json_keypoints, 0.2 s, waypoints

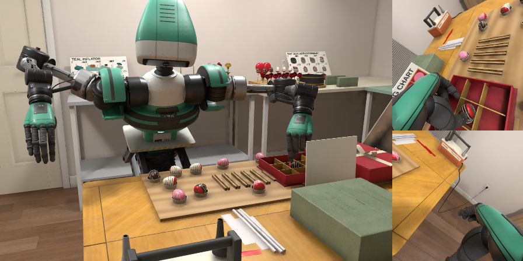R 427 -415 135, 0 0 -100, 100 0 0, 96, tips 15 -12 123, 21 106 124, 4 106 125, -13 107 122, -28 104 102. L 549 300 68, 0 0 -100, -72 69 0, 19, tips 15 -23 125, 15 -70 125, 7 -44 66, -10 -42 58, -22 -41 52. Base. Camera 1442 -349 435, -91 33 -25, 34 94 -1
{"right": {"points": [427.5, -415.0, 254.7, 369.3, -414.9, 134.8, 485.3, -415.1, 134.7], "thumb": [14.9, -12.0, 123.1], "index": [21.1, 105.6, 124.2], "middle": [4.0, 106.3, 125.3], "ring": [-12.5, 106.7, 121.6], "little": [-28.2, 104.4, 102.2]}, "left": {"points": [548.4, 299.4, 188.2, 534.6, 313.1, 68.2, 562.5, 286.5, 68.2], "thumb": [14.5, -23.2, 124.5], "index": [15.1, -69.7, 125.3], "middle": [6.8, -43.8, 65.8], "ring": [-9.8, -41.9, 58.3], "little": [-21.7, -40.8, 52.5]}, "base": [0.0, 0.0, 0.000]}

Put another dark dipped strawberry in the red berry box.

{"right": {"points": [427.6, -415.5, 254.4, 369.5, -415.4, 134.4, 485.5, -415.6, 134.3]}, "left": {"points": [555.7, 244.1, 204.8, 539.1, 254.8, 84.8, 572.4, 234.2, 84.8], "thumb": [14.7, -22.8, 124.5], "index": [15.1, -69.9, 125.3], "middle": [5.8, -43.8, 71.8], "ring": [-9.8, -41.0, 61.6], "little": [-21.7, -39.8, 57.5]}}
